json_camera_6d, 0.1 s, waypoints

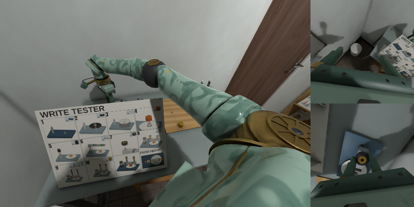R -258 -14 600, 0 76 65, -72 -45 53, 37. L -464 172 -62, -39 19 90, 78 -44 44, 110. Base. Head -43 41. Camera 499, 0 -76 -65
{"right": {"position": [-0.258, -0.014, 0.600], "rotation": [-0.696, 0.471, -0.541, -0.718, -0.452, 0.530], "gripper": 0.037}, "left": {"position": [-0.464, 0.172, -0.062], "rotation": [-0.481, -0.876, -0.022, 0.784, -0.441, 0.437], "gripper": 0.110}, "base": [0.000, 0.000, 0.000], "head": [-0.746, 0.709]}

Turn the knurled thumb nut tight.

{"right": {"position": [-0.258, -0.014, 0.600], "rotation": [-0.994, 0.075, -0.080, -0.109, -0.650, 0.752], "gripper": 0.033}, "left": {"position": [-0.463, 0.172, -0.062], "rotation": [-0.481, -0.876, -0.023, 0.783, -0.441, 0.438], "gripper": 0.110}, "base": [0.000, 0.000, 0.000], "head": [-0.738, 0.710]}
